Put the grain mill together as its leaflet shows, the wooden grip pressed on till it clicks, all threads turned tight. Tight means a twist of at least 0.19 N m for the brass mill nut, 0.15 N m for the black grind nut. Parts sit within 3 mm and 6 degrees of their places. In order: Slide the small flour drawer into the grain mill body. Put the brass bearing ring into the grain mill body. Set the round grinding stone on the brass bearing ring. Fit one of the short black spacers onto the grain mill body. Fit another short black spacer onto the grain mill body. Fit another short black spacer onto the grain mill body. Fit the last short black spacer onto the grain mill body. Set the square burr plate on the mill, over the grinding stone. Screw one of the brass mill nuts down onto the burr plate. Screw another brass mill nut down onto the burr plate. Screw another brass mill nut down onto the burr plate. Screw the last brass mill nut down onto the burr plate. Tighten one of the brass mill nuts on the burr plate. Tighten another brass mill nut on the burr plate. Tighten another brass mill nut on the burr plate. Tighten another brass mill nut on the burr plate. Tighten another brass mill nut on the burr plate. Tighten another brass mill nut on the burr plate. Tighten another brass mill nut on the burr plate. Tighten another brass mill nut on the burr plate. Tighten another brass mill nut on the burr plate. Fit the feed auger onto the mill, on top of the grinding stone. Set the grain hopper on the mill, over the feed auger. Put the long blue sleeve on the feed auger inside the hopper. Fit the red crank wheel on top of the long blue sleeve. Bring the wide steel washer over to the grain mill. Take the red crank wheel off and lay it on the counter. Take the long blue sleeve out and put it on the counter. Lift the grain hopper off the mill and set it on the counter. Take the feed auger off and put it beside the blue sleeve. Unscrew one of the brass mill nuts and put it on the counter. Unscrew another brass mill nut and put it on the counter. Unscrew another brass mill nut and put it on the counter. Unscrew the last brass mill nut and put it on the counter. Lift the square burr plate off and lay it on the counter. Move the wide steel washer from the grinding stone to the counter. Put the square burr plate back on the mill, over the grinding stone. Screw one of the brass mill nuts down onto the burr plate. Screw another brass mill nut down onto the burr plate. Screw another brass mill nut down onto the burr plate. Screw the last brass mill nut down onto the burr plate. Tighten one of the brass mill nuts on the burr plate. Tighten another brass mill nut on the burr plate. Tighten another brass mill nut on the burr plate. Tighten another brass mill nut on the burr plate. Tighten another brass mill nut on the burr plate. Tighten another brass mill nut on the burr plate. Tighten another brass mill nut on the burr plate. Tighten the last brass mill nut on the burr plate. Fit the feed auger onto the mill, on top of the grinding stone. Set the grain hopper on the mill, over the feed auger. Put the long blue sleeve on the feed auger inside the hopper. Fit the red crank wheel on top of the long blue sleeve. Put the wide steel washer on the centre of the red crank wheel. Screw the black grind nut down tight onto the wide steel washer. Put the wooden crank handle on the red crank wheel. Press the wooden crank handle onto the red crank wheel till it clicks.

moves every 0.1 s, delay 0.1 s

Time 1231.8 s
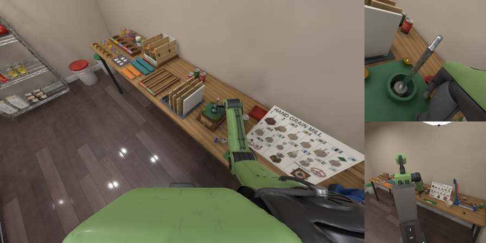C558 R571669376500600500531500595018t515523624i516568625m506544574r490540566e562623278 E500558

R514500504500504500500i499503500
R516500498500505500500i498504500
R516500492500504500500
R513500487500504500500i499497500
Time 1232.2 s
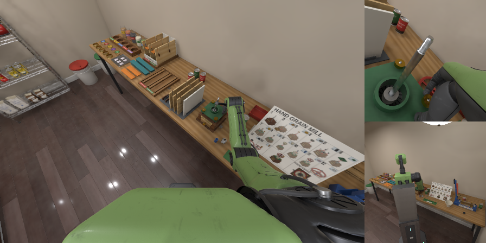C558 R575669378500600500535500594022t515523624i516575626m506544574r490540566e564621281 E500558

R506500485i499495500
R498500485i500494499
R492500489500499500500
R488500494500497500500i501496499
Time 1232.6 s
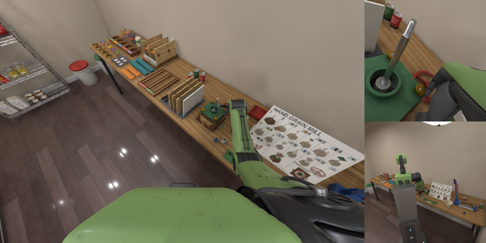C558 R577669373500600500538500592021t515523624i514573626m506544574r490540566e565624277 E500558

R485500499500496500500i501497500
R484500505500495500500
R486501511499495500500
R490501515499496500500i500503501
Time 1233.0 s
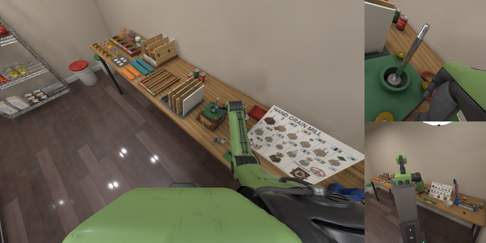C558 R573669372500600501534499594017t515523624i515566625m506544574r490540566e563625275 E500558

R498501515i500504501
R505500513500501500500i499506501
R510500508500502500500i499505500
R514500504501504500500
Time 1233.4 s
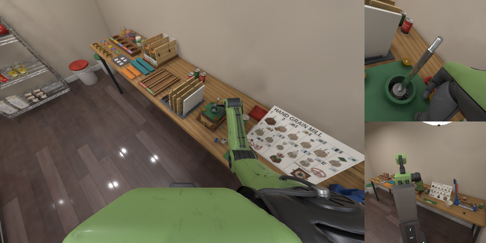C558 R572669377500600500531500595018t515523624i516567625m506544574r490540566e562622281 E500558

R517500499500505500500i498506501
R518500492500505500500
R514500487500504500500
R506500485i500495499
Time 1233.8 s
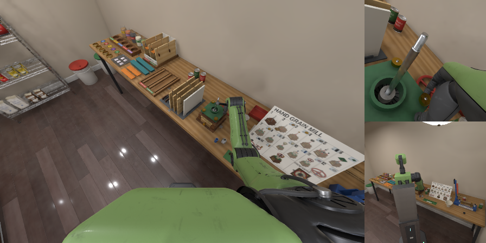C558 R577669377500600500536500593022t515523624i514577626m506544574r490540566e565622280 E500558

R497499486i500495499
R491499489500499500500
R488500494500497500500i501496499
R486501499500496500500i501497500
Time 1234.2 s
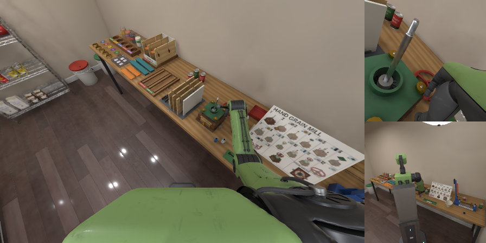C558 R577669372500600500538500593021t515523624i514573625m506544574r490540566e566624275 E500558

R484501505500495500500
R485501511500495500500
R489501515
R497501516i500505501
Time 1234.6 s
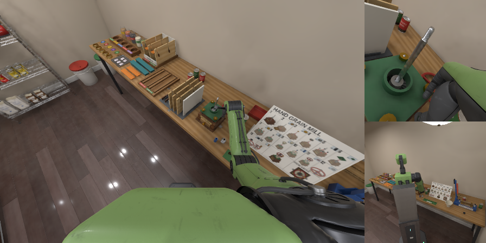C558 R572669373500600501532499595017t515522624i515566625m506544574r490540566e563625276 E500558

R505500513i500504501
R511500509500502500500i500505501
R514499504500503500500i500504500
R516500499500504500500i499504500
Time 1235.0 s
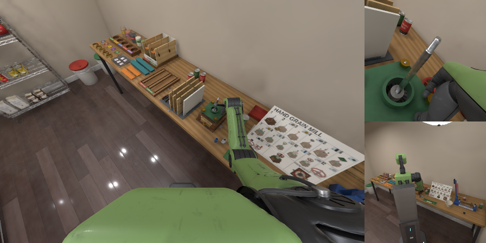C558 R572669378500600500532500595018t515523624i517569626m506544574r490540566e562622280 E500558

R516500493499505500500i498502500
R513501487499504500500i498498499
R506500484500503500500i498495499
R498500485500501500500i499494499
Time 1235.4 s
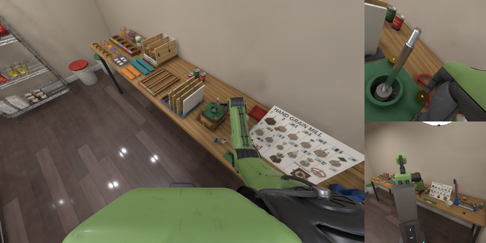C558 R578669375500600500537500593022t515523624i515576626m506544574r490540566e565623278 E500558

R492499489500499500500i500495500
R488500494500497500500i501496500
R485500499500496500500i501496500
R484501505500495500500
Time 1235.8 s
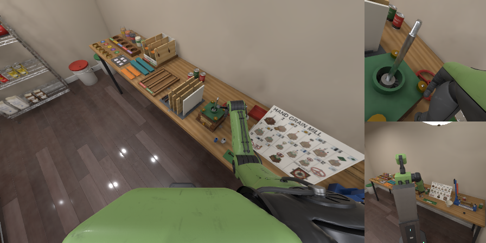C558 R575669371500600500536500593019t515522624i514569625m506543574r490540566e564625275 E500558

R486501511500495500500
R490501515i500503500
R498500514i500504500
R505500513i500504500
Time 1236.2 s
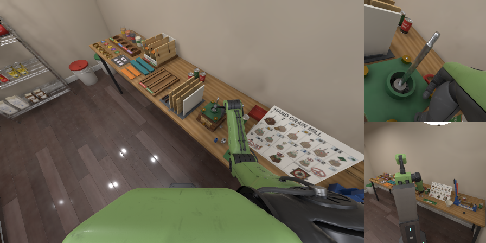C558 R571669374500600500531500595018t515523624i515567625m506544574r490540566e562624277 E500558

R510500508500502500500i499505501
R515500504500504500500i499507501
R515500504i498506501
R514500507
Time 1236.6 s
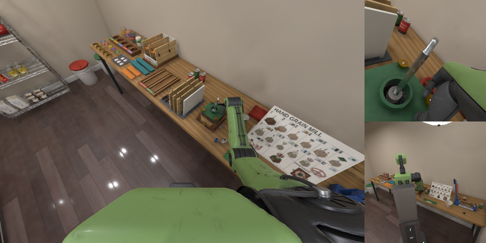C558 R573669378500600500533500594020t515523624i516571625m506544574r490540566e563622281 E500558

R509500507500501500500i498499500
Ri500497500
hold
Ri501497500
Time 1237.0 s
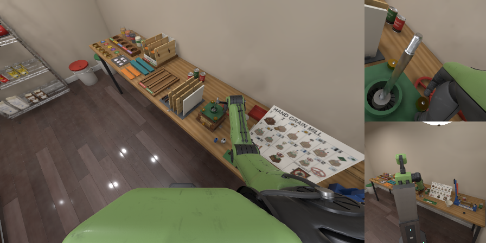C558 R576669381500600500535500594021t515523624i514574626m506544574r490540566e563620284 E500558

hold
Rt500502500i500496499
Rt501507499i501492498m500500499r500500498
R499500501499497498500t500501500i500497500m500500501r500500499
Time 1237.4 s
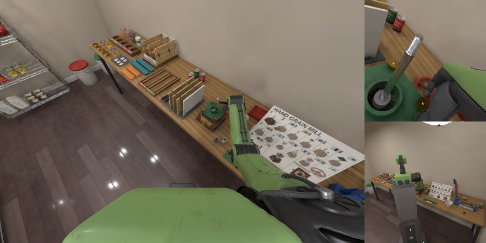C558 R577669381500600500535500594019t515523624i515571626m506544574r490540566e564620284 E500558

R498500501498491494500i500502500m500500501r500500501
R498500501497486491500i499504501m500500501r500500501
R498500500497484490500
R498500500498484489500
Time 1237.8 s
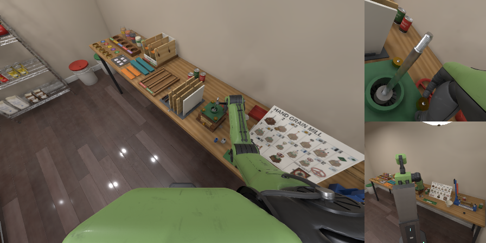C558 R577669381509600498521500598017t515524624i515570625m506543575r490540566e563619285 E500558

R498500500499484489500
R497500499500484489500
R497501499500484489500
R498501499500485489500
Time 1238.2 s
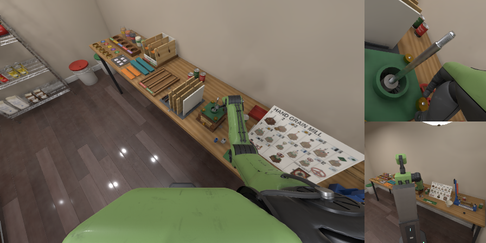C558 R576669381523597500500500600018t515524624i515570626m506543575r490540566e562620284 E500558

R498500499501485489500
R498500499502488491500
hold
hold
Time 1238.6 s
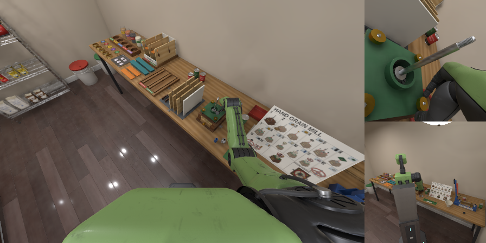C558 R576669381537593508480500598018t515524624i515570626m506543575r490540566e561622281 E500558

R499500500500500500500
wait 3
Rt500504500i500495500
Rt500505500i500494500
Ri500494500
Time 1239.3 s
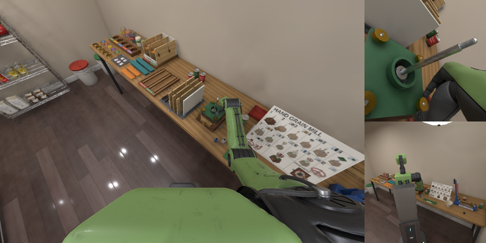C558 R576669381538592509478500598017t515525624i515569626m506543575r490540566e561622281 E500558

Rt500504500i501494500
R500500500t499500500i500498499
Rt501512497i502486496m500500498r500500499
Rt502524491i504475490m500500497r500500497
Rt504532486i506468485m500500497
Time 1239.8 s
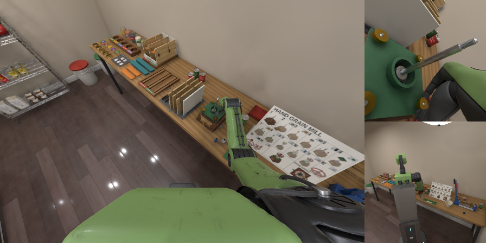C558 R576669381538592509478500598010t515529624i515564625m506544574r490540566e561622281 E500558

R500500500500501501500m500500497r500500497
R501499500499506505500t503531487i506468485m500500497r500500497
R502499501498512509500m500500497
R502499501498515511500m500500497r500500497
